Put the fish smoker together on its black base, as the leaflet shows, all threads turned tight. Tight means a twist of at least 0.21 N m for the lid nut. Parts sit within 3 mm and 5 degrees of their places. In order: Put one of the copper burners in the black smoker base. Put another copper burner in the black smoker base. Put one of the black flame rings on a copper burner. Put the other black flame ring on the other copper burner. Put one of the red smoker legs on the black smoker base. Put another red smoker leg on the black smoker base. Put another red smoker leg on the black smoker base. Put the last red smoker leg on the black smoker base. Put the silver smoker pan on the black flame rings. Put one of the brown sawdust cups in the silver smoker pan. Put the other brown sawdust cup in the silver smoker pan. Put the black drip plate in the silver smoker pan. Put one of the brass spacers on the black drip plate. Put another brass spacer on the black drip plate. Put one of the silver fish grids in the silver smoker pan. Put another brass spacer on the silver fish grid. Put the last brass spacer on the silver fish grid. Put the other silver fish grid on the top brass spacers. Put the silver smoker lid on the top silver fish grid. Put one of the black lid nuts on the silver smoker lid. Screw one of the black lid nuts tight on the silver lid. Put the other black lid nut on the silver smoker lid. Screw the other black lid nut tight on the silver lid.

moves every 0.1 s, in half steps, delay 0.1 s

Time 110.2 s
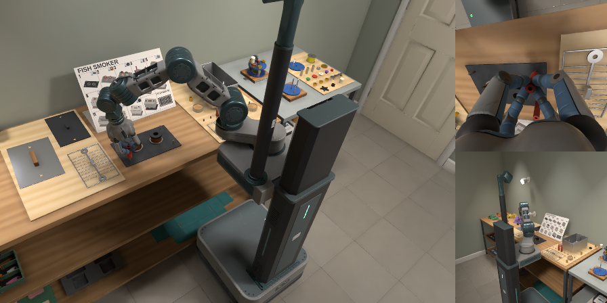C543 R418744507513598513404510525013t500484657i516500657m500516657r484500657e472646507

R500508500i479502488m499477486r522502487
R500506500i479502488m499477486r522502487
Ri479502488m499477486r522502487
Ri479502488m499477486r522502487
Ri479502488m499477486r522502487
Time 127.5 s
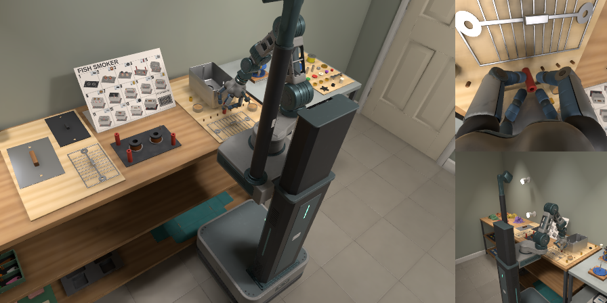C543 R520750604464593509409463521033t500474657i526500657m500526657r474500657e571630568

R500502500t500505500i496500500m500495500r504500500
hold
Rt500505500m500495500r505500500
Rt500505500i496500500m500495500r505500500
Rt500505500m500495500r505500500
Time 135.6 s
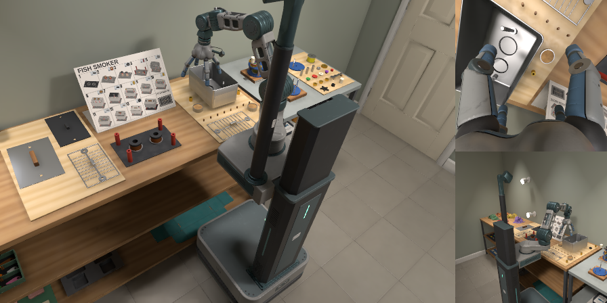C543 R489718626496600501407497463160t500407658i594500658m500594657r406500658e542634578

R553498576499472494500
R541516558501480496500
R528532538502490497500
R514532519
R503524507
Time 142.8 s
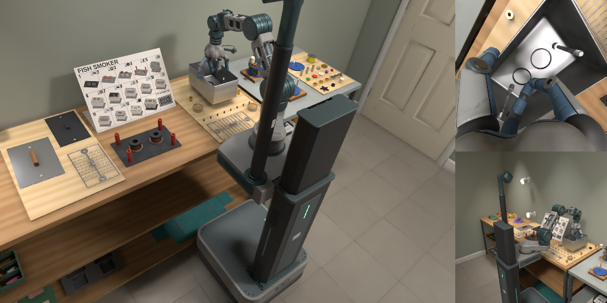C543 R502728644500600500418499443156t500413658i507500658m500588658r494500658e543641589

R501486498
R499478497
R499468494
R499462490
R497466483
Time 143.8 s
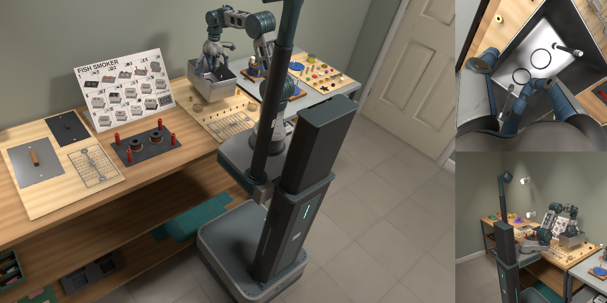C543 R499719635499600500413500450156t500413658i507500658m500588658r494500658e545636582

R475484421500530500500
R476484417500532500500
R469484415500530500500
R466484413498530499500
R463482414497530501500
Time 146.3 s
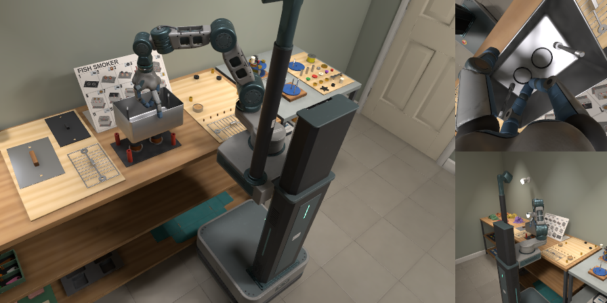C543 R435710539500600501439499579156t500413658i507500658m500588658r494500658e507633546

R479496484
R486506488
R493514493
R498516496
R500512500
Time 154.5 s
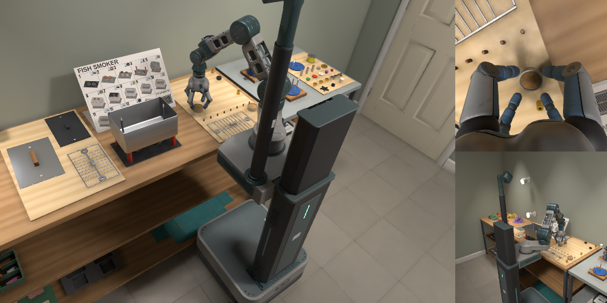C543 R484753608500600500416500554066t500457657i542500657m500542657r458500658e530640578

R501522498
R500518500
hold
hold
R500500500
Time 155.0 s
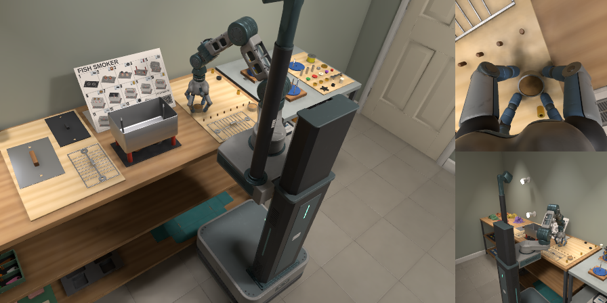C543 R485758608500600500416500554066t500457657i542500657m500542657r458500658e528642579

hold
Rt500505500i495500500m500495500r505500500
hold
R500502500t500505500i495500500m500495500r505500500
Rt500505500i495500500m500495500r505500500
Rt500505500i495500500m500495500r505500500
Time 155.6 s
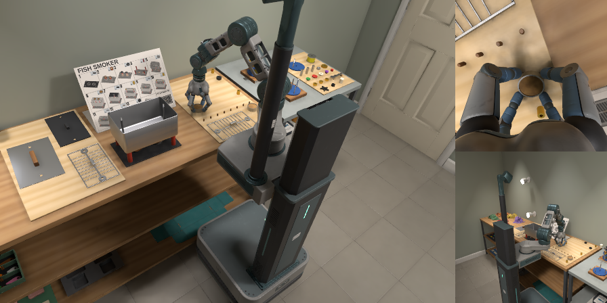C543 R485758608500600500416500554055t500463657i537500657m500537657r463500658e528643579

Rt500505500i495500500m500495500r505500500
Rt500501500i499500500m500499500r502500500
R500496500t500504498i493500497m500492497r508500497
R500492500t500509496i486500494m500485494r516500494
R500480500t500512496i481500493m500481493r520500492
R496466495t500511496m500482493
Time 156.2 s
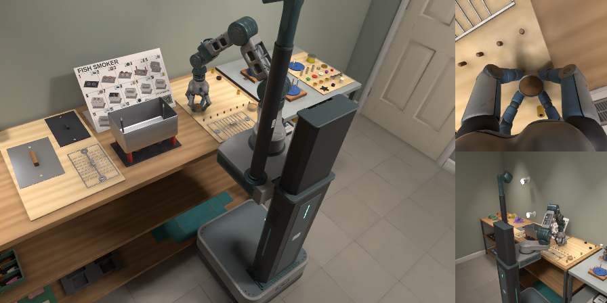C543 R485757608500600500416500554048t500466657i534500657m500534657r466500658e528642579

R484446477501498498500
R469428460503496499500
R457420448502494501500
R455418442502494501500
R451418439502492501500
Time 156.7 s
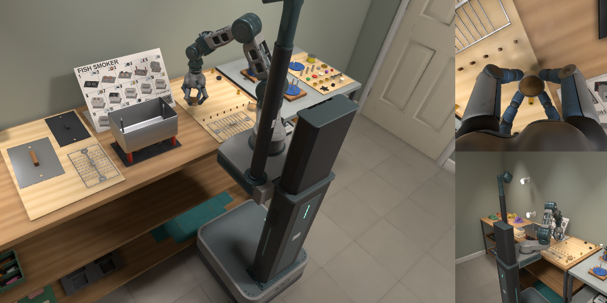C543 R479742601499600501415499552048t500467657i533500657m500534657r467500657e531635572

R450418438502492501500
R451418439502492501500
R451420439500492500500
R447426434502492501500
R442436431502492501500
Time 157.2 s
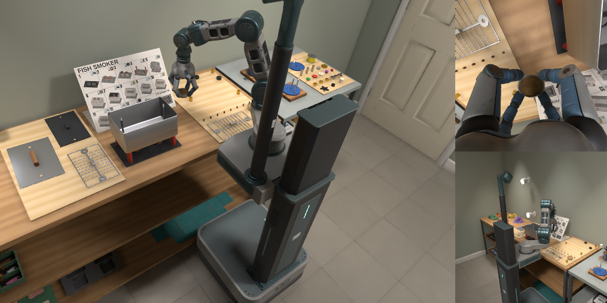C543 R466720584498600503411497546048t500467657i533500657m500534657r467500657e532630562

R438450423502492501500
R434464418503490499500
R430474413504488501500
R430480413503488502500
R430492413503490502500e442518464
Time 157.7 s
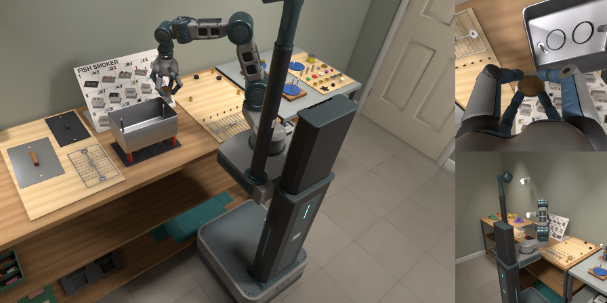C543 R449708564497600505407495538048t500467657i533500657m500534657r467500657e522629553

R431508416503490502500
R436534419503490502500
R440552424503490502500
R445564431503492502500
R449570435501492503500
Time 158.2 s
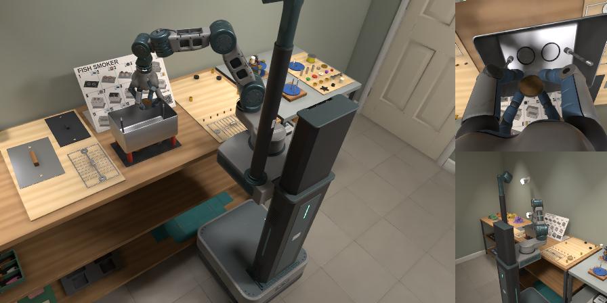C543 R432713542495600508404493529048t500467657i533500657m500534657r467500657e505635543

R457572445501494503500
R469568460501496503500
R483564479
R496560495
R501544503
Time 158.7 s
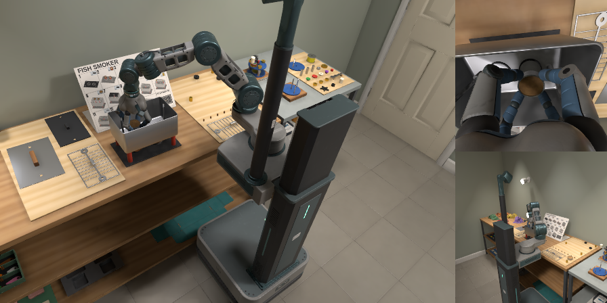C543 R421731529494599509403492524048t500467657i533500657m500534657r467500657e492643535

R502526501
R502512501
R502504501
hold
hold
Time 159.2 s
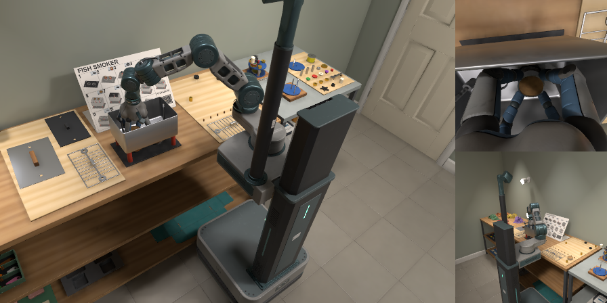C543 R421738529493599509403491524048t500467657i533500657m500534657r467500657e491645535

hold
R502504501502500501500
R502508501
R502512501503500499500
R502510501
R503506495
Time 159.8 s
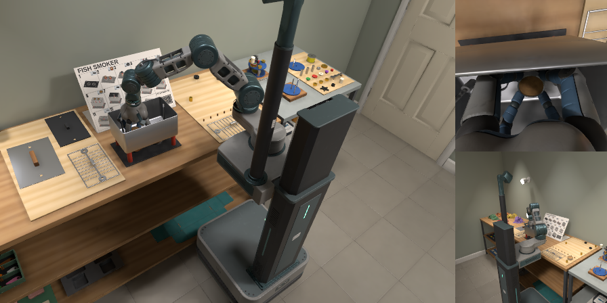C543 R422740530493599510403491524048t500467657i533500657m500534657r467500657e491645535

R505502492
R503502495495500497500
R500504500490500493500
R497506505487500491500
R497508505488500492500
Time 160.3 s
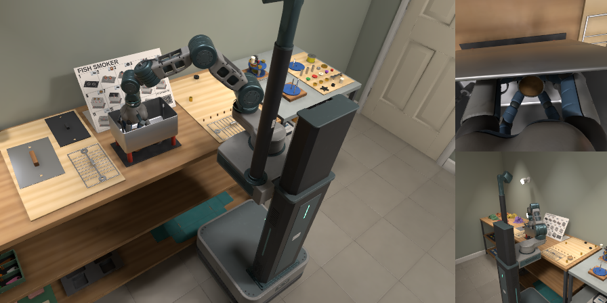C543 R422741529496600506403495524048t500467657i533500657m500534657r467500657e490646536

R498506503493500496500
R498504503
hold
R502502501
hold
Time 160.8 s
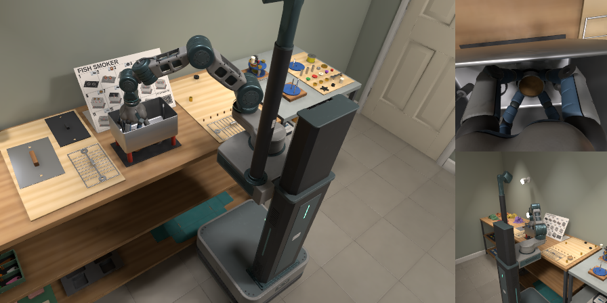C543 R422742529499600502403499524048t500467657i533500657m500534657r467500657e487648538

hold
R500500500t500508498i487500495m500486495r514500495
R500498500t500503500i496500499m500495499r505500499
Rt500499500i501500500m500501500r499500500
R500496500t500497500i503500500m500503500r497500500
R500484500t500495500i505500500m500505500r495500500
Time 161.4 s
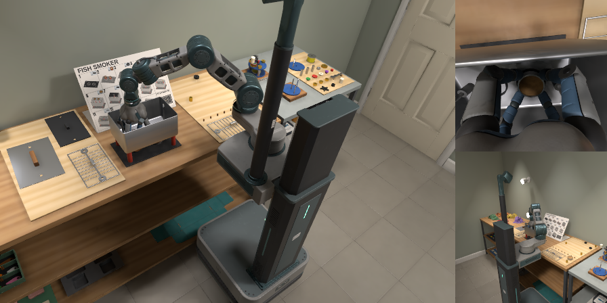C543 R422742529499600502403499524050t500466657i534500657m500535657r466500658e488648538

R500468500t500494500i506500500m500506500r493500500
R502444501t500496500i504500500m500504500r495500500
R502422504r498500500e520482506
R517414514500502500500i501500500
R537416524499504497500
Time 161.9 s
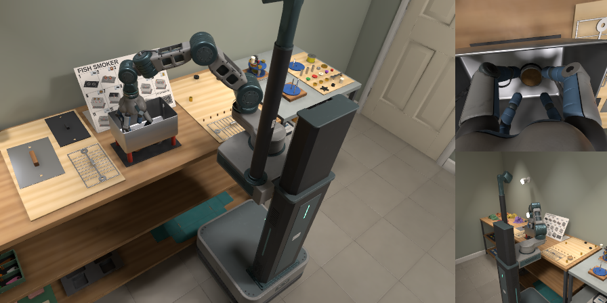C543 R422731529499600502403499524062t500459657i540500657m500541657r459500658e491644539

R550418533499506497500
R559422538500508500500
R570440546500510500500
R580460553500512500500
R587484557499514497500
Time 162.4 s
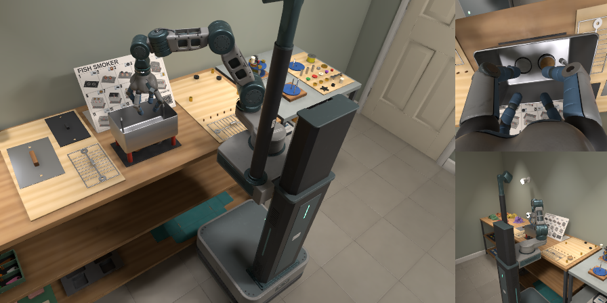C543 R436710538499600502405498530062t500459657i541500657m500541657r459500658e507634545

R590498559499514497500
R589506561498512499500
R590510559498512499500
R590514559501514498500
R590520559501514498500
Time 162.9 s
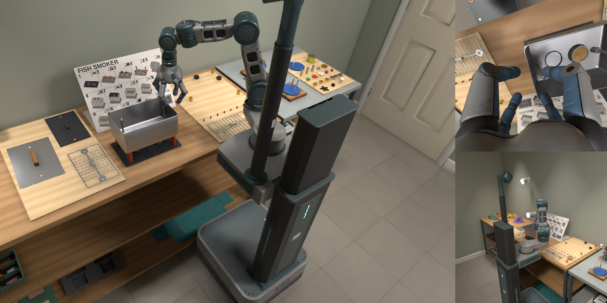C543 R459709554499600501409499542062t500459657i541500657m500541657r459500658e530627553

R588528560498514499500
R586532559498514499500
R587536557500512500500
R585536556501512498500
R585536556501512498500
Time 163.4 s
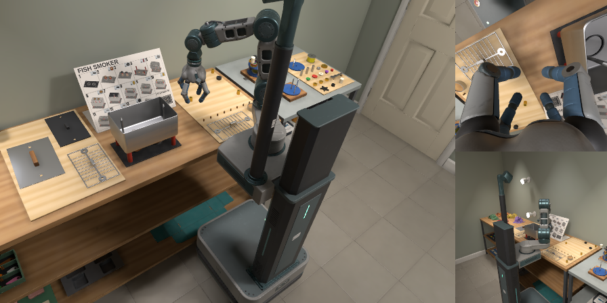C543 R483717570499600501415499553062t500459657i541500657m500541657r459500658e549625556

R585536556498514499500
R587536557498514499500
R587536557500512500500
R585536556501512498500
R587536557501514498500
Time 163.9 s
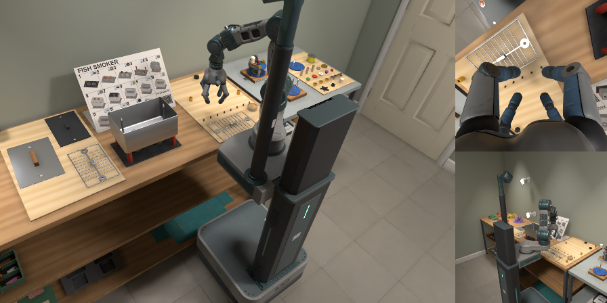C543 R506727585499600500422499562062t500459657i541500657m500541657r459500658e561625557

R586536559500514500500e530506513
R585536556500512500500e528508516
R585536556500512500500
R584536558501512498500
R584536558501514498500
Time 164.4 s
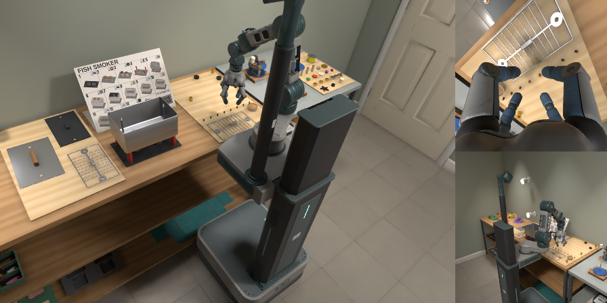C543 R529737600500600500430500571062t500459657i541500657m500541657r459500658e568626561

R585536556500514500500
R580534553502512501500
R574534548503510499500
R559534538501508498500
R541532529501506498500
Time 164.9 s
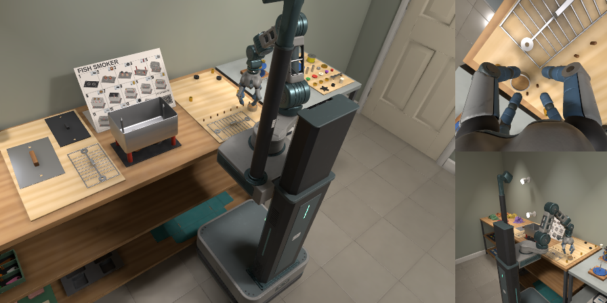C543 R550746614500600500438500578062t500459657i541500657m500541657r459500658e573629570

R522528517
R510520507
R503510499
hold
hold
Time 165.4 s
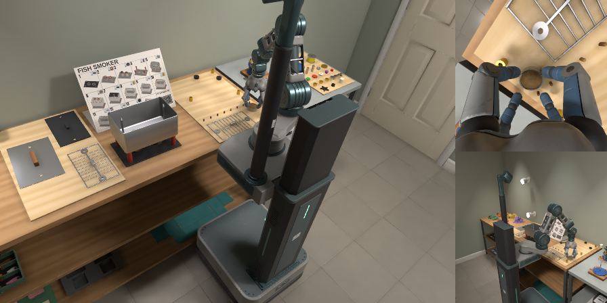C543 R557753618500600500440500580062t500459657i541500657m500541657r459500658e573632576

hold
hold
R498512499499500502500t500498500i502500500m500502500r499500500
R498524499499502502500
R500526500i501500500m500501500
R500520500
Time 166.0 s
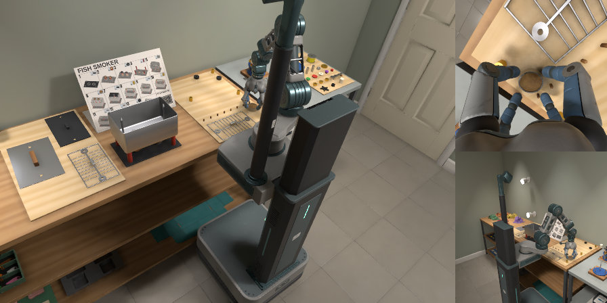C543 R556755618500600500440500580065t500458657i542500657m500542658r458500658e573633577

R500510500
hold
hold
R498500499t500504500i495500500m500495500r506500500
R498502499
R500502500t500504500m500495500r506500500
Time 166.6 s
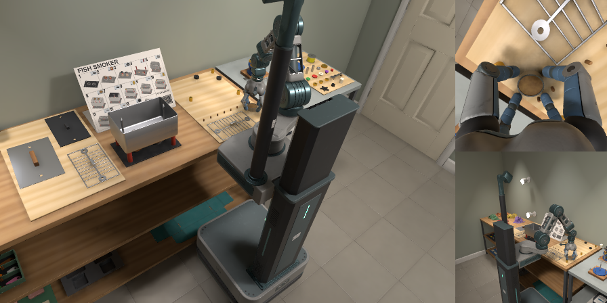C543 R556758618500600500441500580064t500458657i541500657m500541658r459500658e572634579

Rt500504500i495500500m500495500r506500500
Rt500504500m500495500r506500500
Rt500504500i495500500m500495500r506500499
R500498500t500504500i501500500m500498500r501500499
R500492500t500503499i493500498m500494498r508500497
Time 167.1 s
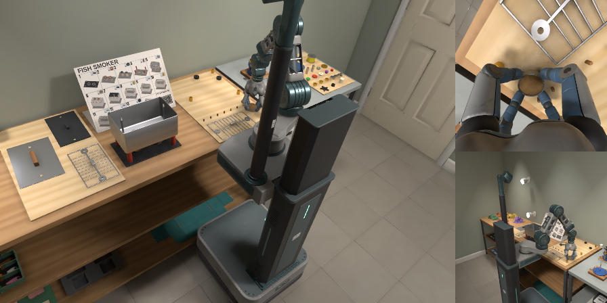C543 R556758618500600500441500580051t500464657i536500658m500535658r466500658e572634580

R498480499t500507497i486500495m500486495r515500494
R495468497t500511495i479500492m500480492r521500492
R478452486500496500500t500511496i481500493
R457442471500492500500m500482493
R433446456502486501500
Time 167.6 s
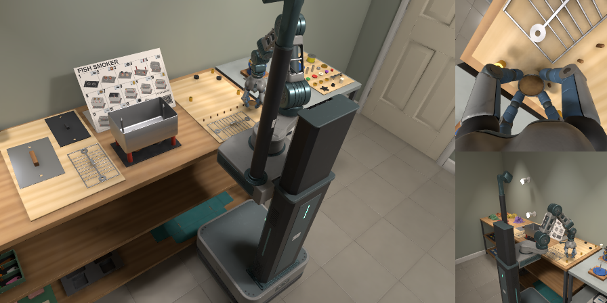C543 R555752617500600500440500580048t500466656i535500657m500533657r468500657e573631574

R420456447502482501500
R413460443502482501500
R411460442502482501500
R410460441500480500500
R411462442499480502500
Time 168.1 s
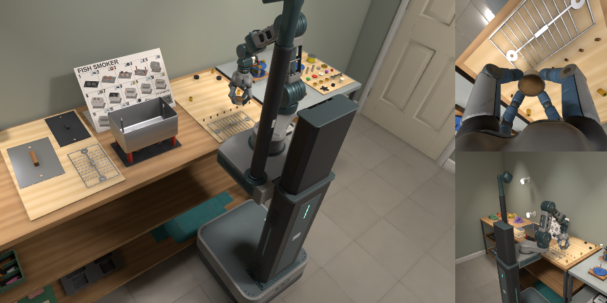C543 R534739604499600502429497570048t500466656i535500657m500533657r468500657e569626561

R411462442501480503500
R411460442502480501500
R411460442502482501500
R410462441502482501500
R411460442502480501500
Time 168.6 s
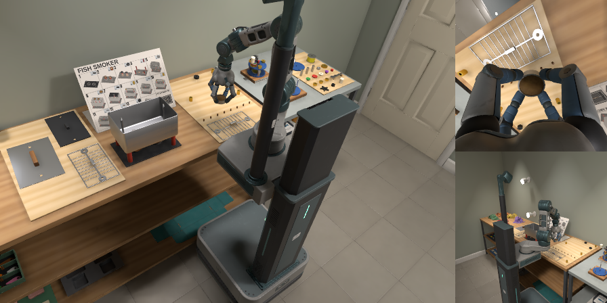C543 R510728588498600503417496556048t500466656i535500657m500533657r468500657e565624556

R411460442502480501500
R411462442502480501500
R411462442502482501500
R410462444502482501500
R410462444502480501500
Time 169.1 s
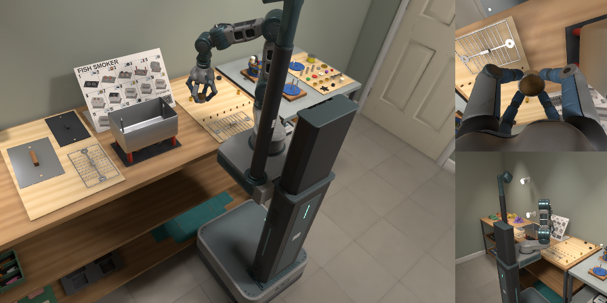C543 R486718572496600505409495541048t500466656i535500657m500533657r468500657e554624555

R411460442503480502500e438508493
R411460442503480502500e434512491
R412466440503480499500
R410474441503480499500
R406488439503480502500
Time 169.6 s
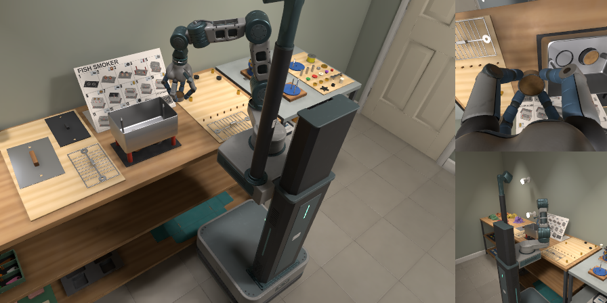C543 R463707557495600507403494523048t500466656i535500657m500533657r468500657e536627552

R411500442503482502500
R423514450503484502500
R436530458502488501500
R462554475502494501500
R483574489
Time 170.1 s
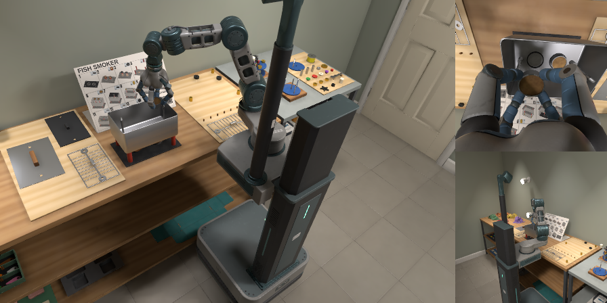C543 R441709542494599508401493508048t500466656i535500657m500533657r468500657e515631545

R497586498t500510497m501481492r519501493
R502588501
R502578501
R502564501
R502544501
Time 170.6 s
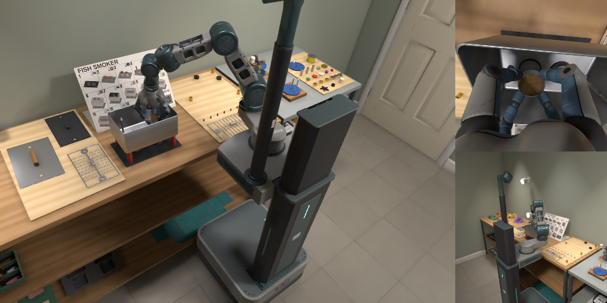C543 R438730541494599509400493507048t500466657i535500657m500533657r468500657e507636544

R502526501
R502512501
hold
hold
hold
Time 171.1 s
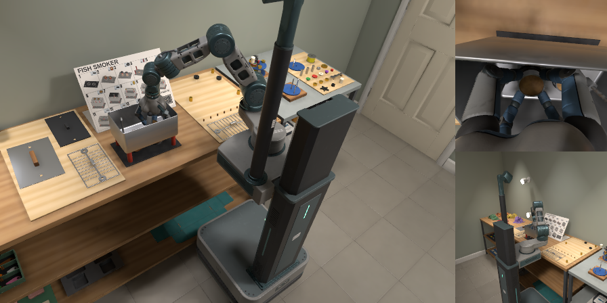C543 R439737541493599509401493507048t500466657i535500657m500533657r468500657e505638544

hold
R501504503499500502500
R501512506
R502514504
R502512501
R503506495
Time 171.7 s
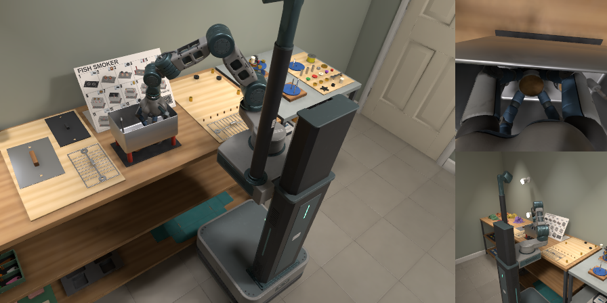C543 R439740542493599508401492507048t500466657i535500657m500533657r468500657e505638544

R507502493
R503502495495500497500
R500504500490500493500
R497506505488500492500
R497506505488498492500
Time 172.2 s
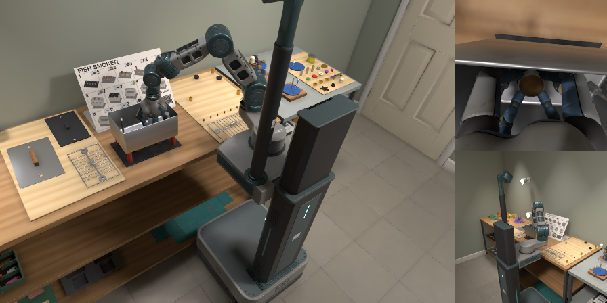C543 R439741541496600504400495508048t500466657i535500657m500533657r468500657e504639545

R498506503492500495500e488516514
R498506503497500498500
hold
hold
Rt500507498i485500495m501486495r514500495
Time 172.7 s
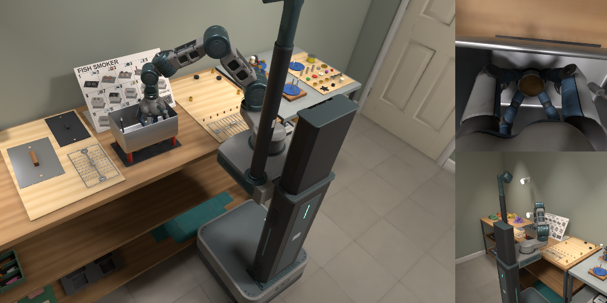C543 R439742542499600499400499507048t500466657i535500657m500533657r468500657e502641548

Rt500503499i495500498m500495498r505500498
R500498500t500499500i501500500m500501500r499500500
R500496500t500497500i503500500m500503500r497500500
R500484500t500495500i505500500m500505500r495500500
R500468500t500494500i505500500m500507500r492500500
R500444500t500497500i503500500m500505500r494500500
R500424500
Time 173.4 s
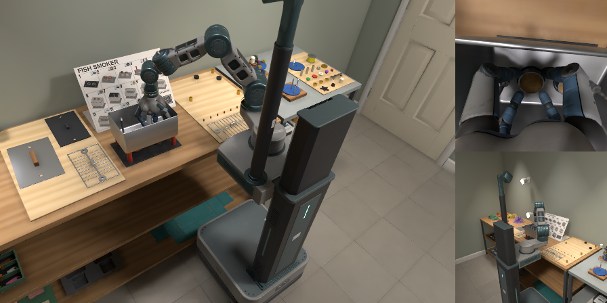C543 R439739542499600499400499507059t500460657i540500657m500539657r462500658e503640548

R500412500t500500501r499500500
R502412501
R511418509
R523428520501504498500
R542444542501508498500
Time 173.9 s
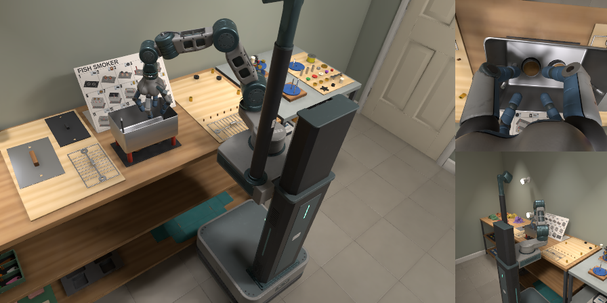C543 R440717542498600499400499507063t500459658i541500657m500541657r459500658e510634548

R556460561500512500500
R561474578498514499500
R560482587499514497500
R554486593501514498500
R549486597501516498500
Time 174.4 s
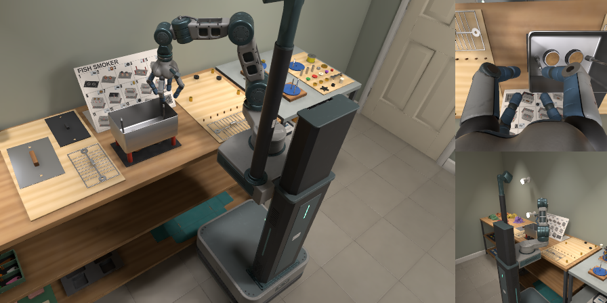C543 R453707559499600499402499517063t500459658i541500657m500541657r459500658e525629554

R547486593501516498500
R541490584501514498500
R536492569501510498500
R529492555500508500500
R519494536500506500500
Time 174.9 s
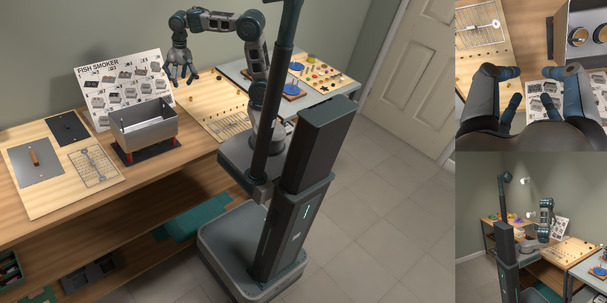C543 R465704582500600500404500530063t500459658i541500657m500541657r459500658e533628561

R512496522
R505498511
hold
hold
hold
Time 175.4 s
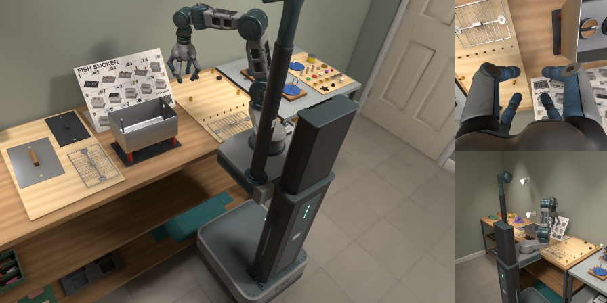C543 R468703588500600500405500532063t500459658i541500657m500541657r459500658e535628562

hold
B499500496
B496500489
R501500498 B493500481
B491500472
R502500501 B489500465
